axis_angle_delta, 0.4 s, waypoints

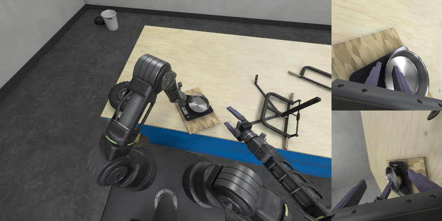R 434 -294 161, 83 39 -40, -35 -21 -91, 110. L 579 -69 62, 47 -41 -78, -24 -91 34, 30. Camera 36 9 846, 48 9 -87, 17 -98 0

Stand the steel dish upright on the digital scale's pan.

right position: 0.0 0.0 0.0
left position: -0.9 1.3 3.0; gripper: 3.6
